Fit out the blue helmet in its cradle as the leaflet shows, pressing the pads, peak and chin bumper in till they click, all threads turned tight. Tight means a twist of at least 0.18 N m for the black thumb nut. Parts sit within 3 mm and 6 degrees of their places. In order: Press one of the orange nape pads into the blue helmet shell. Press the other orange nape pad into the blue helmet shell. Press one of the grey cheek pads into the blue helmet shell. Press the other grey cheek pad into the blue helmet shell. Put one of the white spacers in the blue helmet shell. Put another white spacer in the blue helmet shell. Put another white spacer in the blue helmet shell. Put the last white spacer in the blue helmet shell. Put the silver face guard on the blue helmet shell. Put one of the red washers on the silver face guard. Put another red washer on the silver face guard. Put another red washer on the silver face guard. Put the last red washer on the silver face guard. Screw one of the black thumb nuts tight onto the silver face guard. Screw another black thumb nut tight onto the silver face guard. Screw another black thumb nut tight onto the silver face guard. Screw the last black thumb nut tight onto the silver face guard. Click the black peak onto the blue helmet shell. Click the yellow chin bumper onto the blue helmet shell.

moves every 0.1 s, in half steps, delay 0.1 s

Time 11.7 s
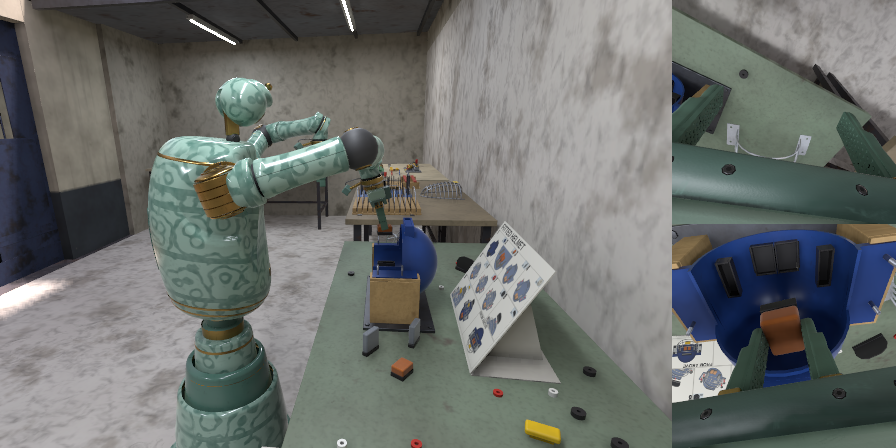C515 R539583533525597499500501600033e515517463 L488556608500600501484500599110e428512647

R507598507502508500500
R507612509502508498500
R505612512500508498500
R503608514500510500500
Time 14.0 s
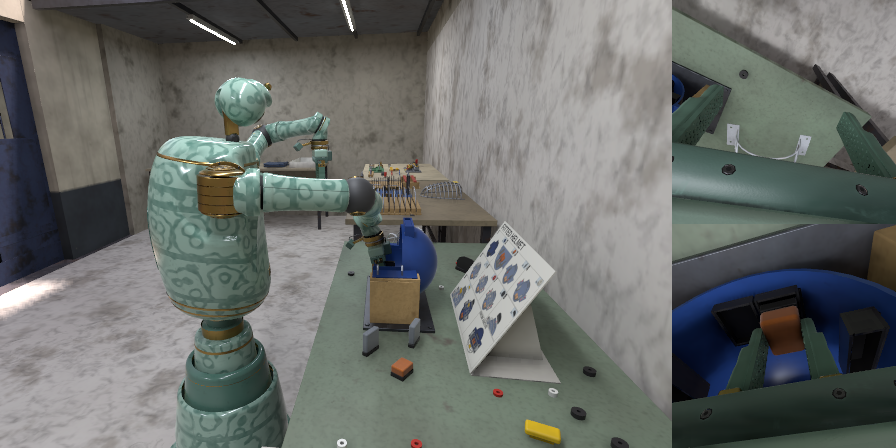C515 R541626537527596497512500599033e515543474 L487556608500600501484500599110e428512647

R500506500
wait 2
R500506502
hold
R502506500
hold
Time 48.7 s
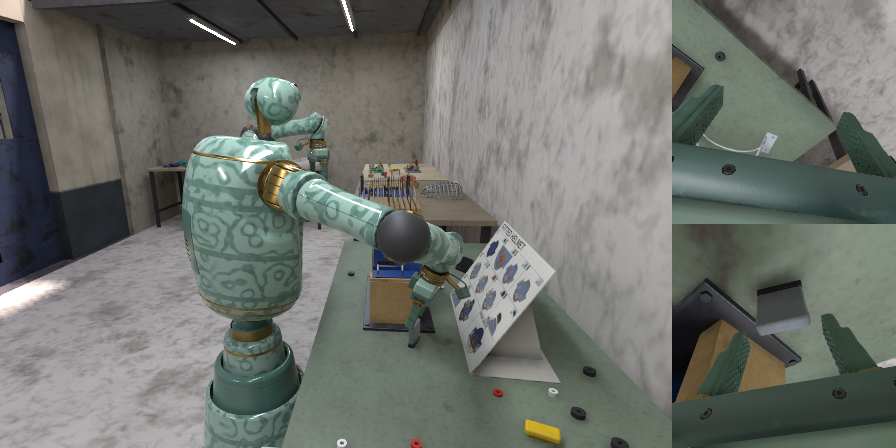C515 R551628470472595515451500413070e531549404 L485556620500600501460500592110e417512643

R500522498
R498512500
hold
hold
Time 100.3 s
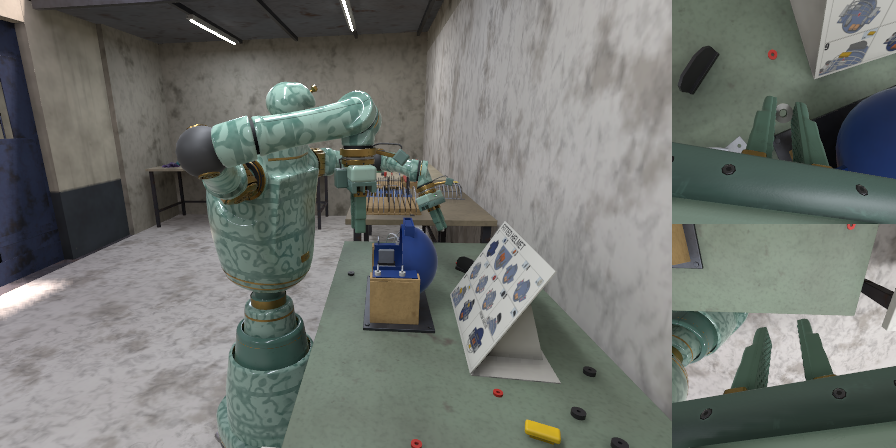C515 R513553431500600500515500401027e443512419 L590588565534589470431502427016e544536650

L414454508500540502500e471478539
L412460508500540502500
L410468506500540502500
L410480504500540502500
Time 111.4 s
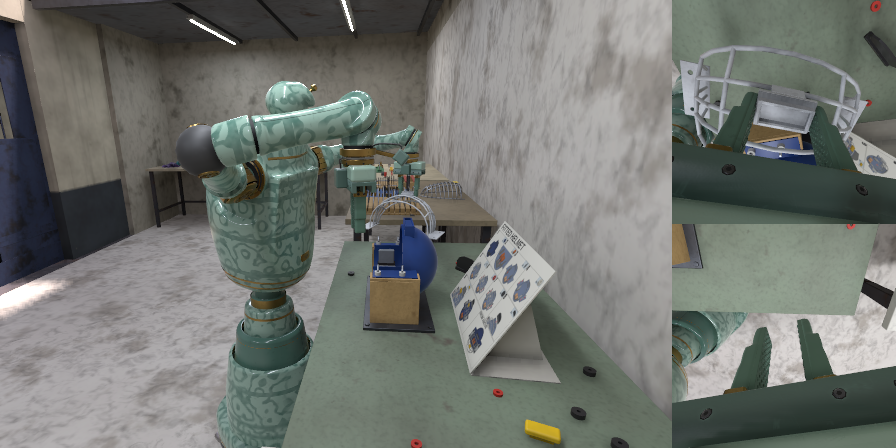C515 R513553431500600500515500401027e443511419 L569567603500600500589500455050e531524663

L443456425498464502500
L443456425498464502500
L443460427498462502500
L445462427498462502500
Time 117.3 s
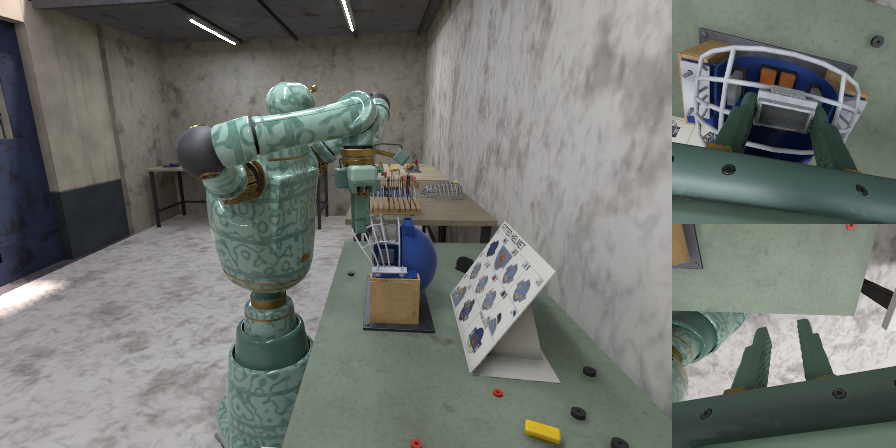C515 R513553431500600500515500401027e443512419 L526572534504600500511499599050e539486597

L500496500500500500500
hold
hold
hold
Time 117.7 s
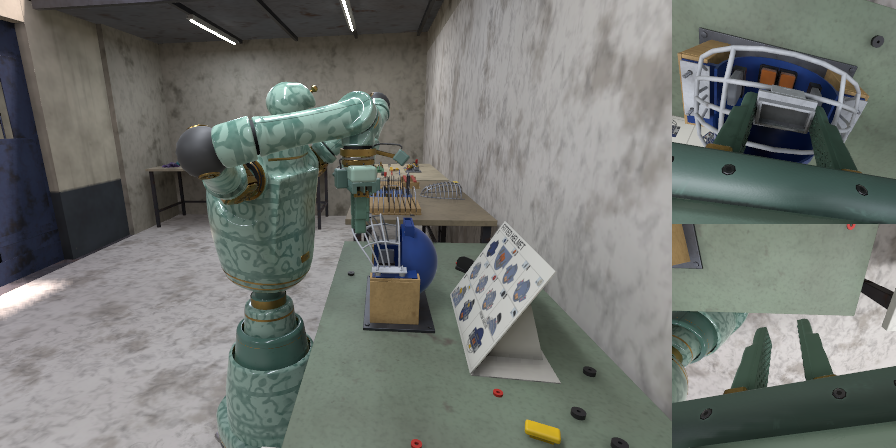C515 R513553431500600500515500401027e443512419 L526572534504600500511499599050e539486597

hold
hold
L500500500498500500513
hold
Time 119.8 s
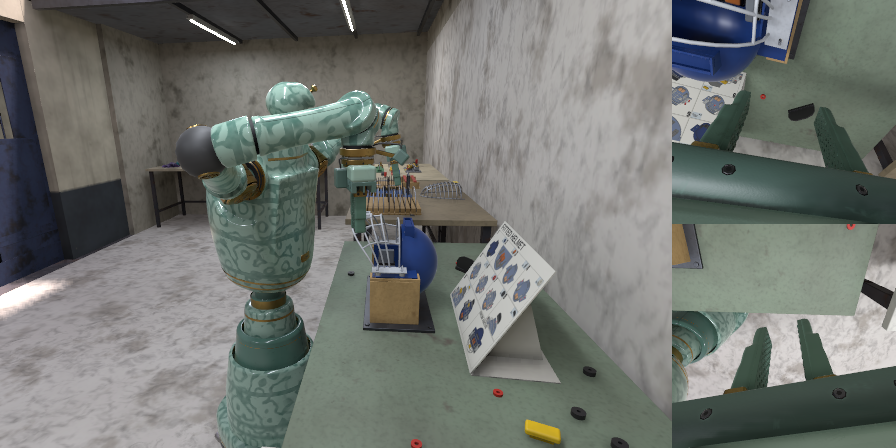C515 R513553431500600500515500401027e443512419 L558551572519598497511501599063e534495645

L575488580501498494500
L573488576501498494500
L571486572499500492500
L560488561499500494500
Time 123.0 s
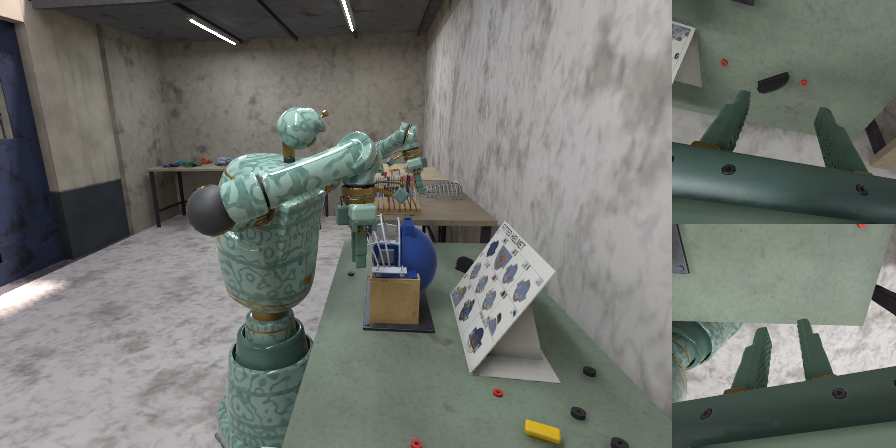C515 R513571430499600500515500401027e446537415 L582564599526596496511501599063e536537660

R528556449500492500500
R534572433500490500500
R538578426500490498500
R539578424500490498511
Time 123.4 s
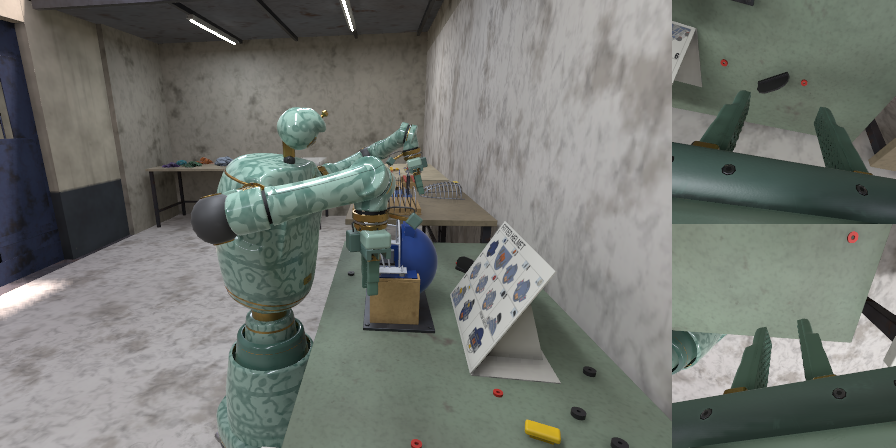C515 R519584419499600500521500402027e448541414 L582564599526596496511501599063e536537660

R542576426500490498500
R542576426498492498500
R540578426498492498500
R538580428498492498500
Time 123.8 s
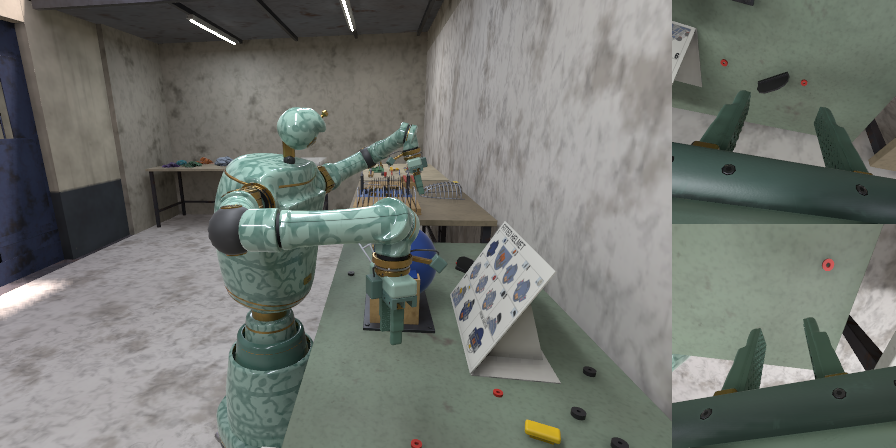C515 R528600404499600500527501404038e455547414 L582564598526596496511501599063e536537660

R536586431498490498500
R534590437498488498500
R528594449500486498500
R519588466500486498500
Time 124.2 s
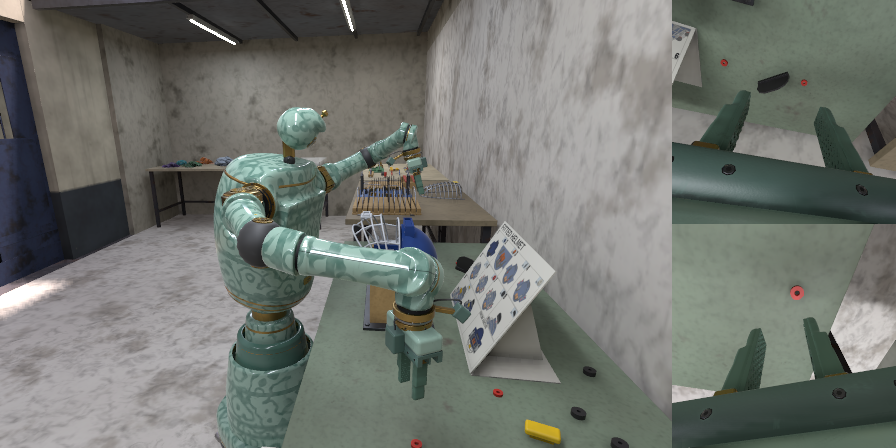C515 R535618390500600501534501406038e467554417 L582564598526596496511501599063e536537660

R511568483498490498500
R504544496
R500520500
hold
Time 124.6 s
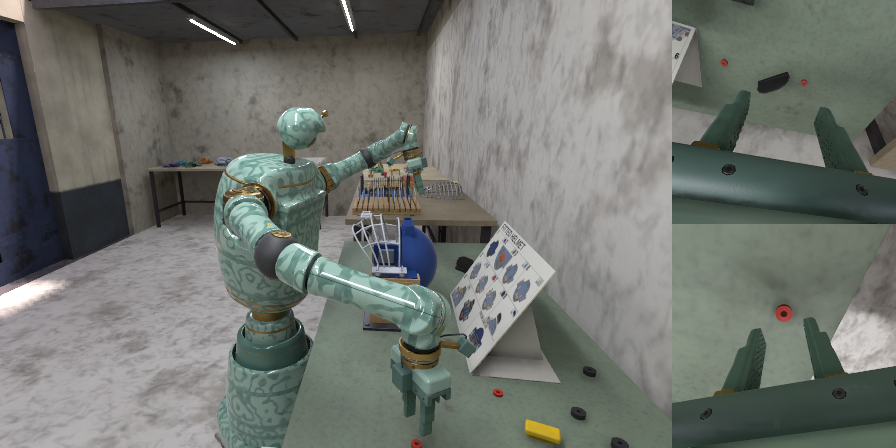C515 R536631387500600500540500408038e474561420 L582564598526596496511501599063e536537660

R502500500500500500500
hold
hold
R500516500
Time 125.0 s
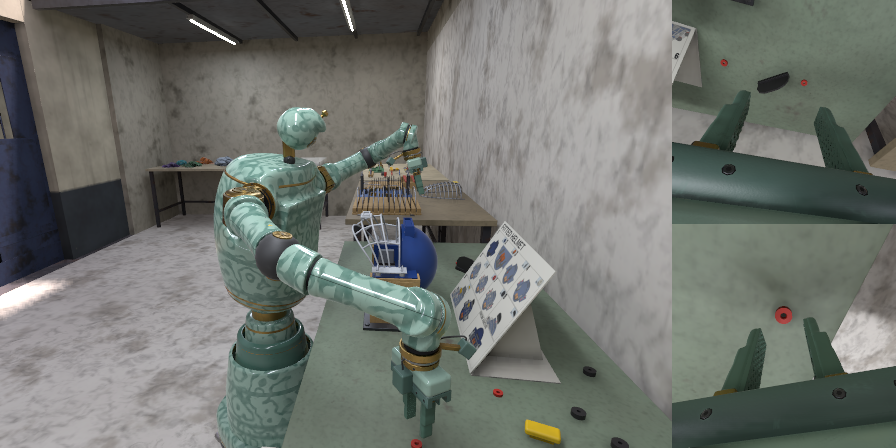C515 R537631387500600500540500408038e474562421 L582564599526596496511501599063e536537660

R500532502
R500542502
R500542500
R500532500
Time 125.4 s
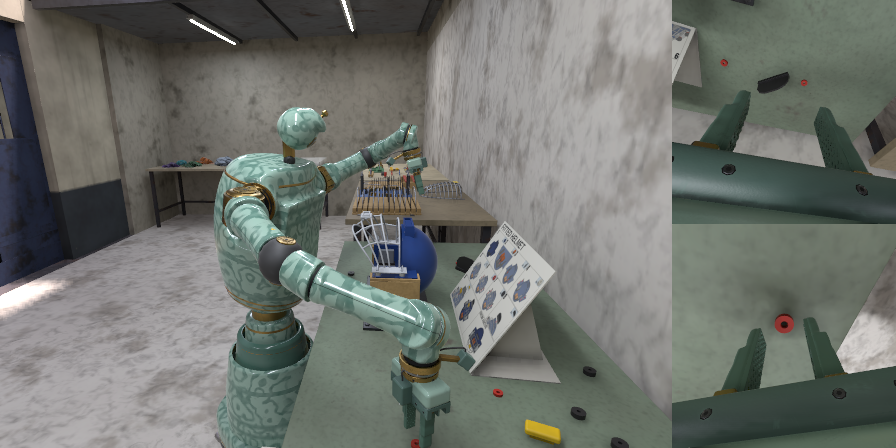C515 R537638387500600500540500408038e475565422 L582564598526596496511501599063e536537660

R500522500
R500512500
hold
hold
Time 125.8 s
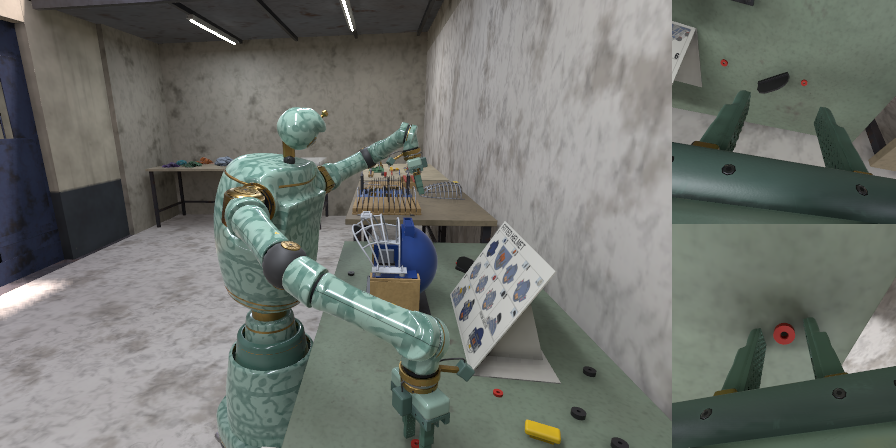C515 R537642387500600500540500408038e477568423 L582564598526596496511501599063e536537660

R500498500500500500462
hold
hold
hold
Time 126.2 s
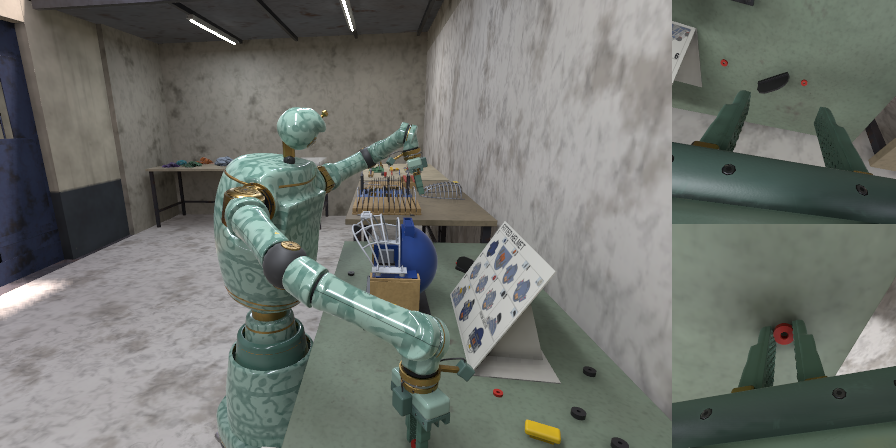C515 R537642387500600500540500408018e477568423 L582564598526596496511501599063e536537660

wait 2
R500480500 L498482500
R498458502500498500500 L498464500
R497430510500488500500 L496456500502500500500
R494412523500476500500 L496460500
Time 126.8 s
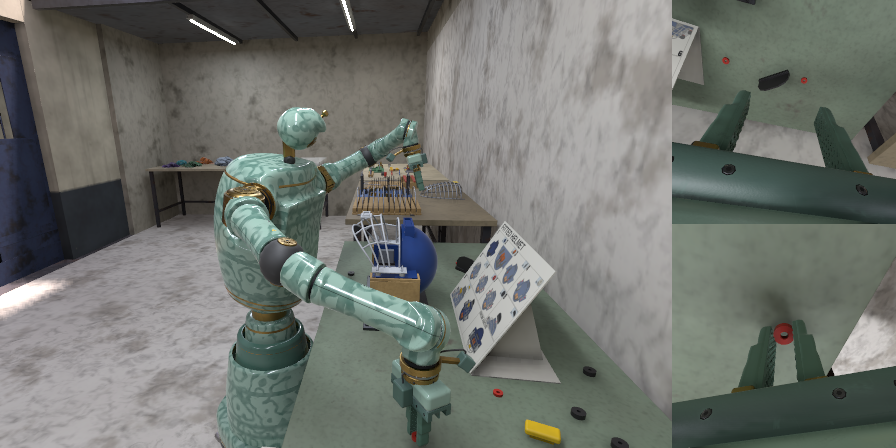C515 R537637387500600500541500409018e475565422 L582560599526596496511501599063e536535660

R490410547500474502500 L498476500
R484422570500480502500 L500492500
R481432584500484502500
R482436590502486500500
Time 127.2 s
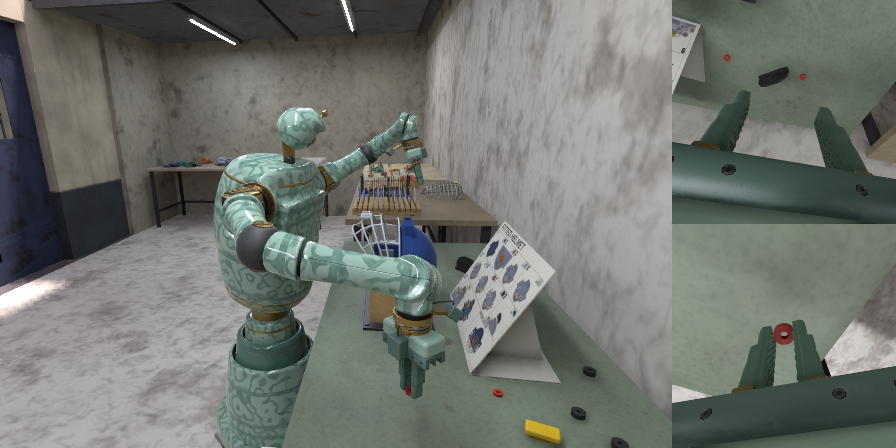C515 R535619398500600499555499417018e466556417 L582555598526596497511500599063e537532658

R484440594502484502500
R486442596502482502500
R489444599502480502500
R491446597502480502500
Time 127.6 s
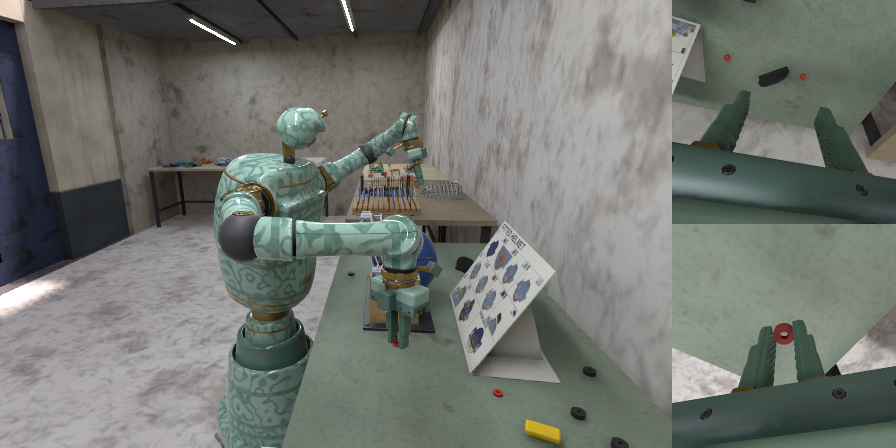C515 R531607417500600499565499424018e459550415 L582555598526596497511500599063e537532658

R495448599502476502500
R497450601502474500500
R499450602502472500500
R499452602500472502500
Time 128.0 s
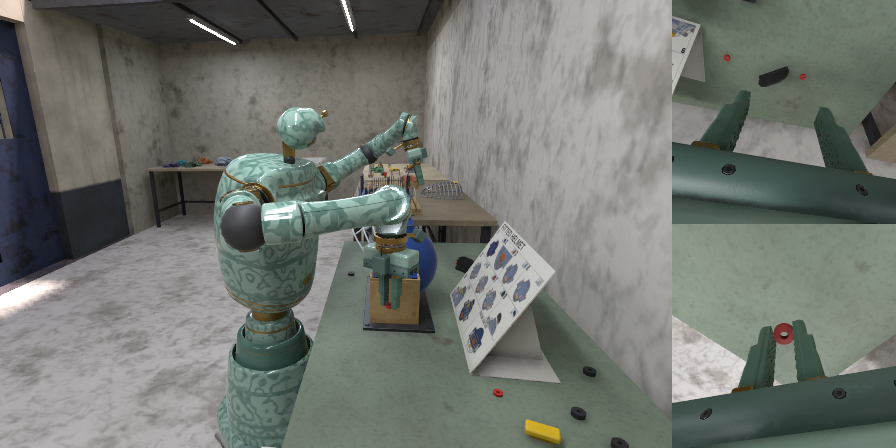C515 R530595440500600500578499438018e462544416 L582555598526596497511500599063e537532658

R501456604500472502500
R501460606502472502500
R501466606502470500500
R499472606502470500500
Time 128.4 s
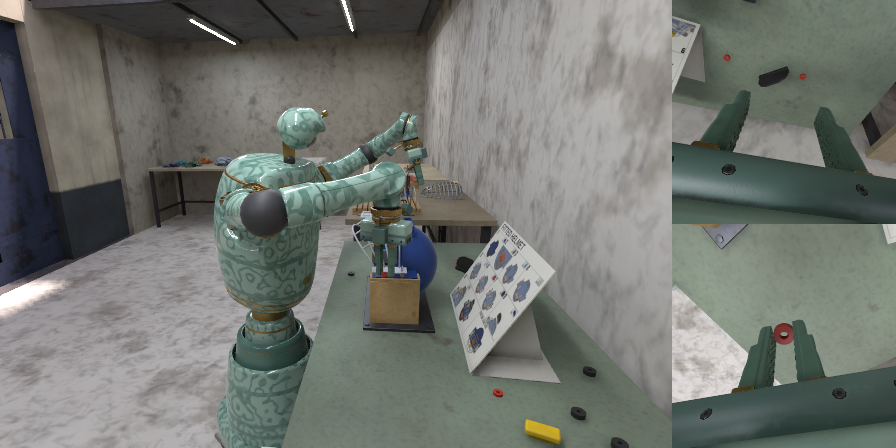C515 R530587459499600499588500453018e469540419 L582555598526596497511500599063e537532658

R500482610502472500500
R500490610500472500500
R500500612500472502500
R501510606502474500500
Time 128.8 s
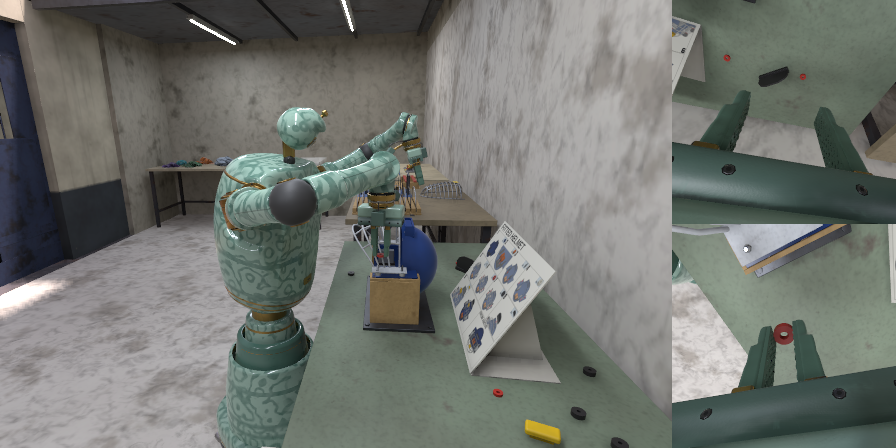C515 R530584481500600499596500472018e481536426 L582555598526596497511500599063e537532658

R502534586502476500500
R499554560502480500500
R499556530502488500500
R501544510
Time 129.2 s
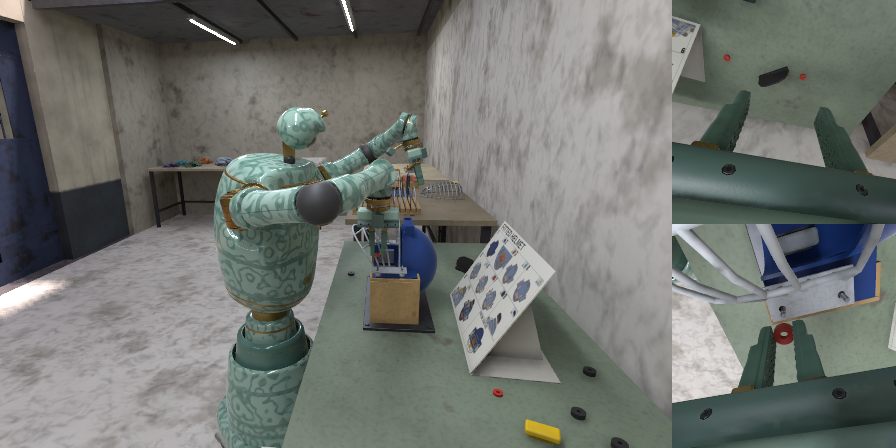C515 R530592498499600499599501488018e493539435 L582556598526596497511500599063e537532658

R500524500
hold
hold
hold
R500502500
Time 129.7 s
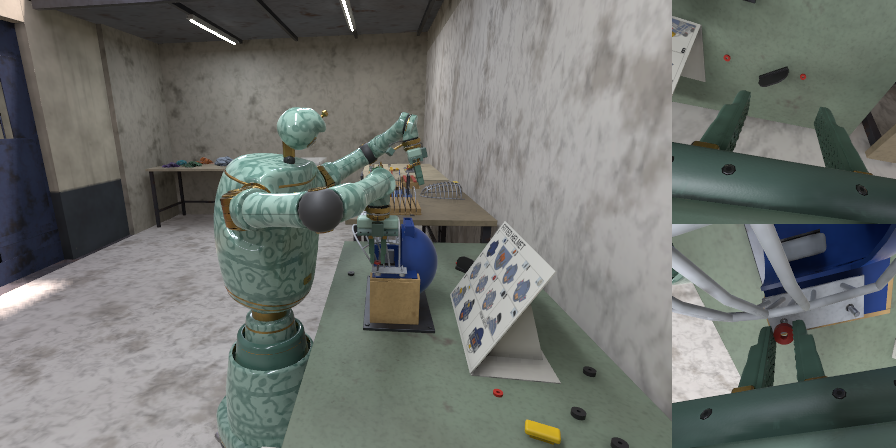C515 R530596498499600500599501489018e494543435 L582555598526596497511500599063e537532658

R502506500
R502512500
R500514498
R500518498
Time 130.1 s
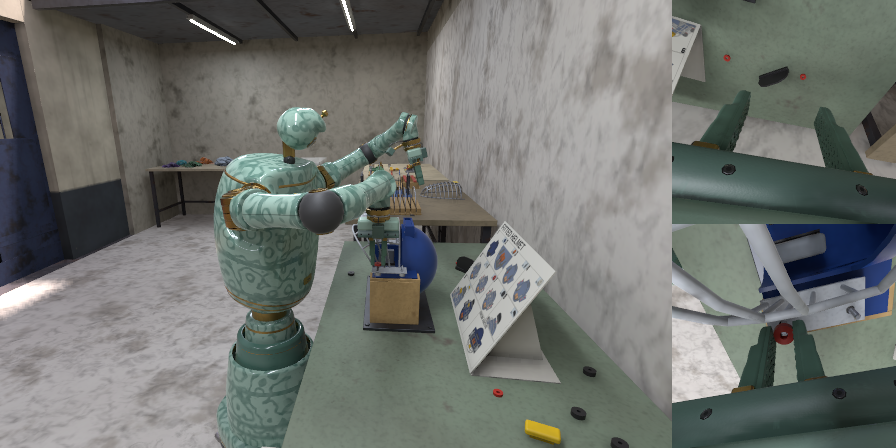C515 R530598498499600500599501489018e495544435 L582556598526596497511500599063e537532658

R498520500
R498518500
R500512500500498500500
hold
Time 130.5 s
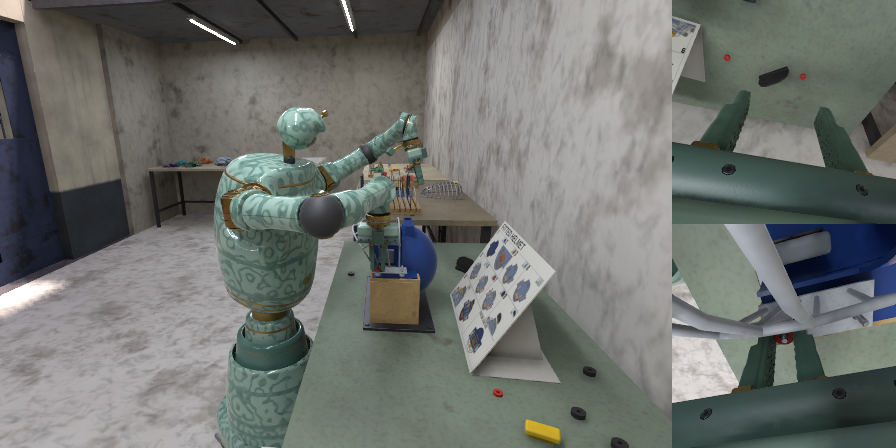C515 R530601498499600500599501489018e495546435 L582555598526596497511500599063e537532658

R500504500
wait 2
R500502500500500500510
R500496500500500500509
R500480500
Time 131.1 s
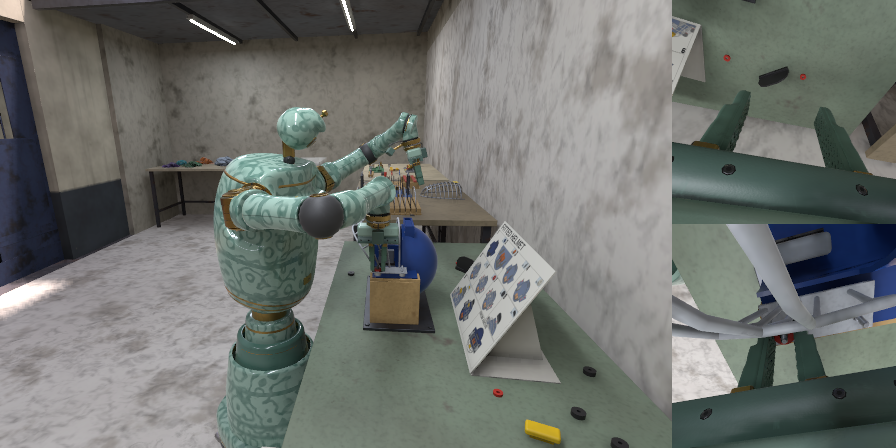C515 R530601498500600500599500489029e495546435 L582556598526596497511500599063e537532658

R500458500500502500500
R500438498504512500500
R503426492508526499500
R515434471510534497500
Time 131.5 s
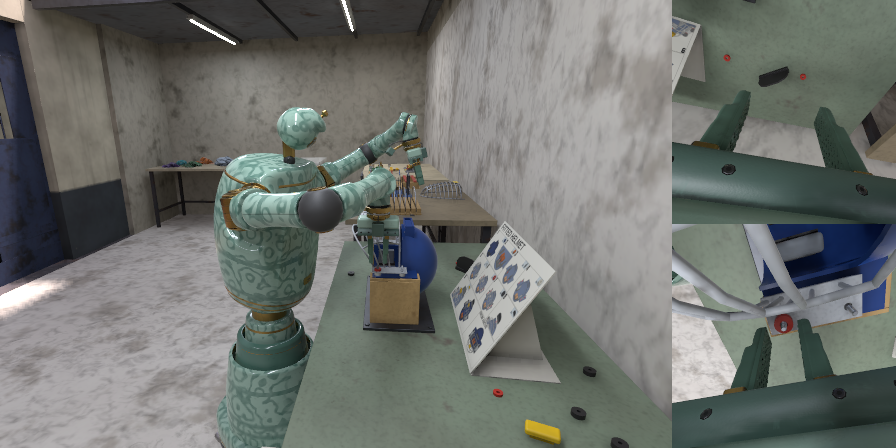C515 R530594498500600501599500486027e494542435 L582555598526596497511500599063e537532658

R529448445510536497500
R541468422510536497500
R550482411510536495511
R554496409510536495500
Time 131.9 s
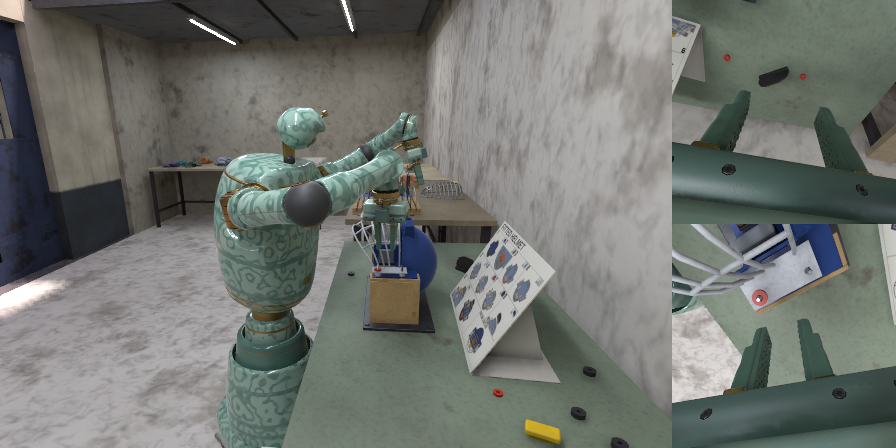C515 R537582485503600509591501459027e485539428 L582555598526596497511500599063e537532658

R558508410510536495500
R560518412507536493500
R563524414507536491500
R565528418505536491500
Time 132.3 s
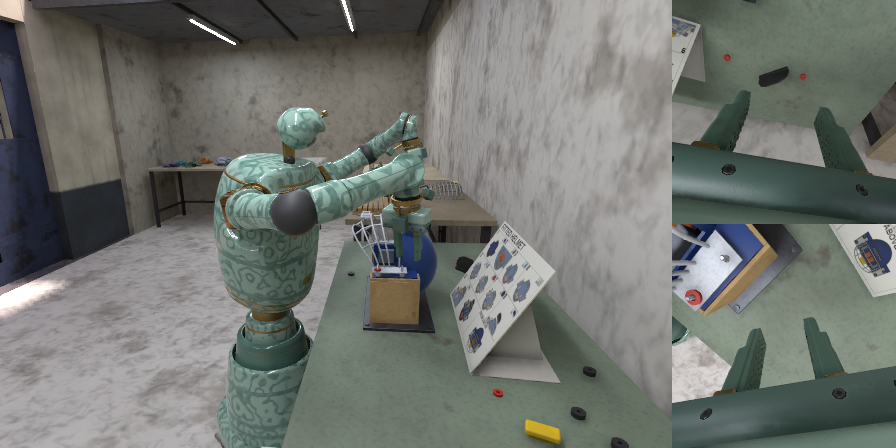C515 R548584469509599514579501439038e482542425 L582555598526596497511500599063e537532658

R565532418505536491500
R567536418505536490500
R565536420505536490500
R567540420505536490500
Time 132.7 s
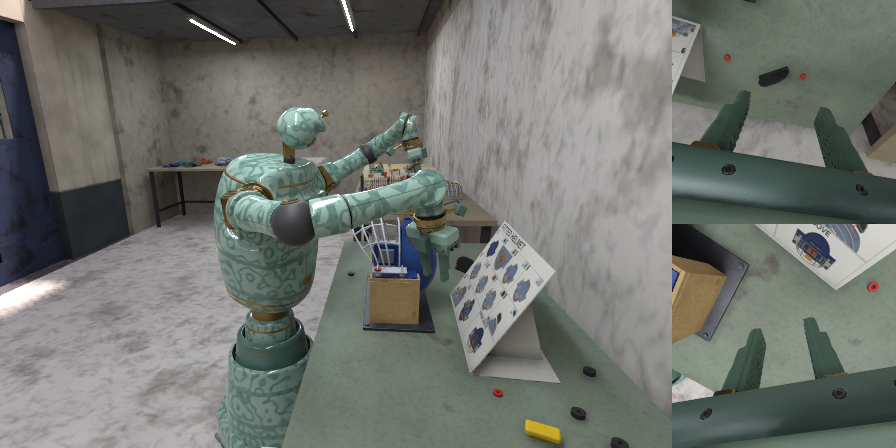C515 R563591449519597515558501419038e483549425 L582555598526596497511500599063e537532658

R567542422503536490500
R565546424503536488500
R565552424503536488500
R560560430501536488500
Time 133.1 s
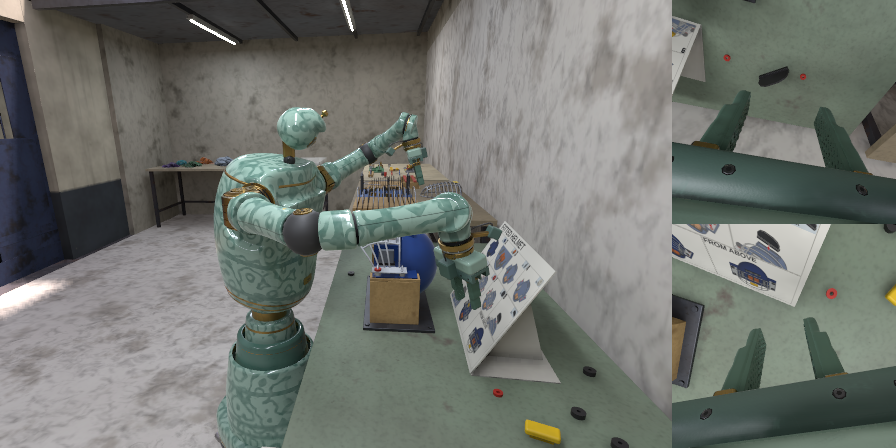C515 R577600433529595512535501406038e490555430 L582555598526596497511500599063e537532658

R555566439501536488500
R544572454499536488500
R531574467499536488500
R518576482499534488500
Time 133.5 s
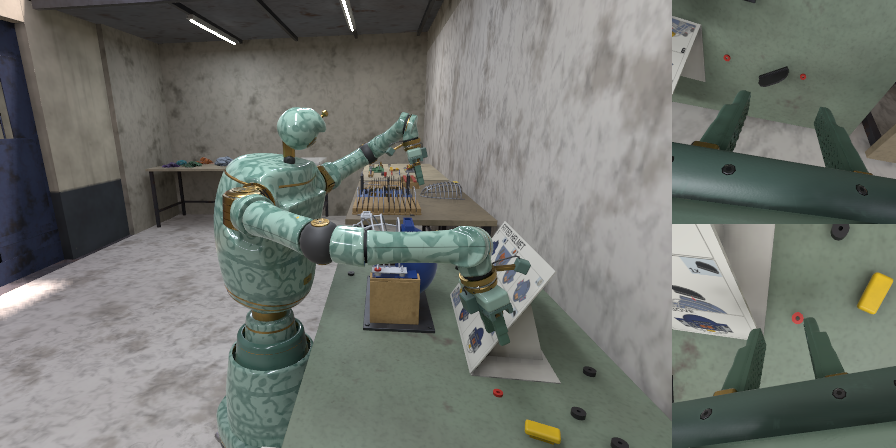C515 R586612422537593506513501401038e495560435 L582555598526596497511500599063e537532658

R509576493499532488500
R504564500499524490500
R502544502497512494500
R500522502
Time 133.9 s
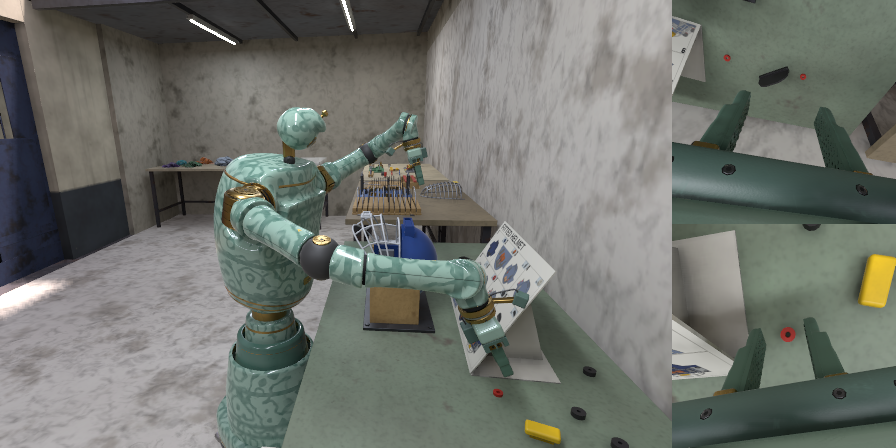C515 R589628419545589496490500400038e493571436 L582555598526596497511500599063e537532658

R500508502500502500500
R500500500
hold
R500502502
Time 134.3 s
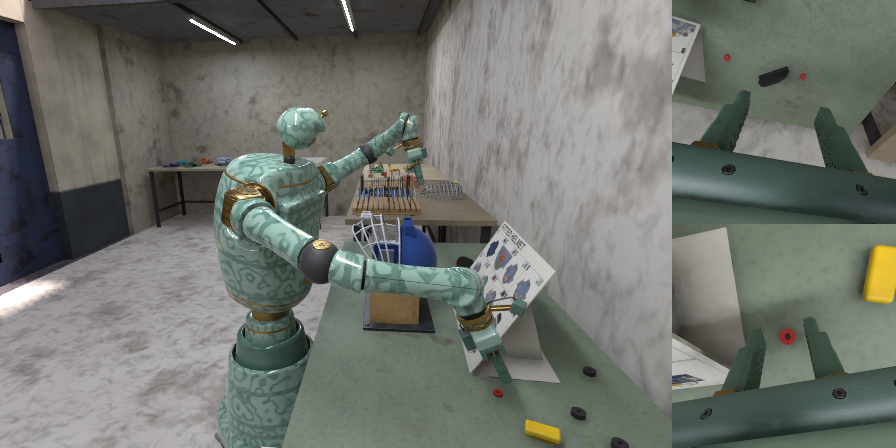C515 R589630419545589495489500401038e494571436 L582555598526596497511500599063e537532658

R500516504
R498532504500500498500
R498542504
R498542500
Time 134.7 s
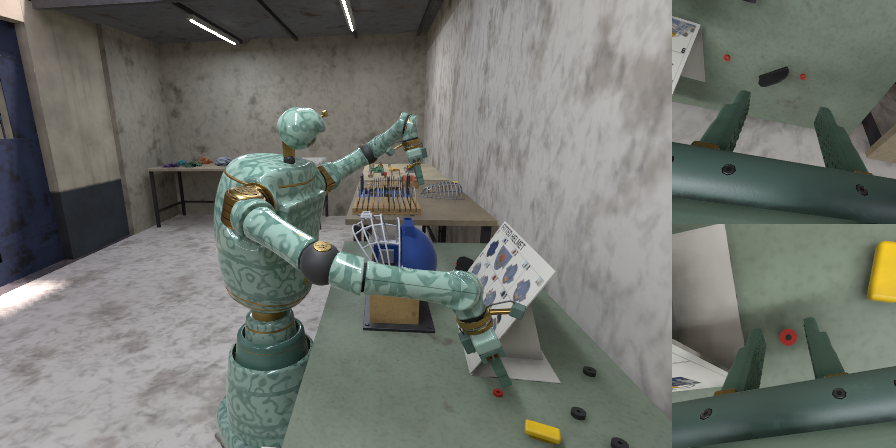C515 R589633420545589495489500401038e494573437 L582555598526596497511500599063e537532658

R500536500
R500524500
R500512500
hold
